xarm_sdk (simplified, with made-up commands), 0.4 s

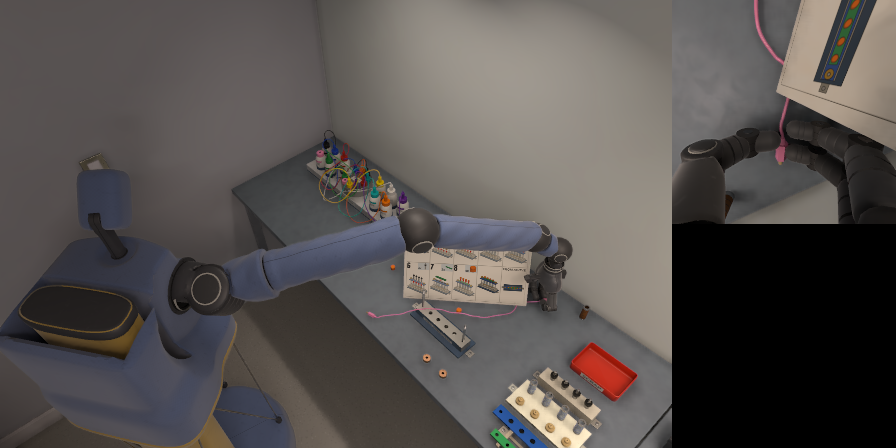R 484 -1168 8, 0 0 -100, 95 30 0, 5, tips 0 -16 159, 15 12 160, -15 13 160. Base. Camera -585 -845 1402, 67 24 -70, 23 -97 -10
arm.set_servo_cartesian([484.4, -1168.2, 8.5, 179.9, -0.1, 107.5])
arm.set_gripper_position(30)
arm.move_thumb(0.0, -15.5, 158.8)
arm.move_index(15.2, 12.0, 160.1)
arm.move_middle(-15.2, 12.7, 160.3)
base.move(0.0, 0.0, 0.0)

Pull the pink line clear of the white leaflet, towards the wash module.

arm.set_gripper_position(2)
arm.move_thumb(0.0, -3.8, 151.5)
arm.move_index(15.2, 1.6, 155.0)
arm.move_middle(-15.2, 2.3, 155.2)
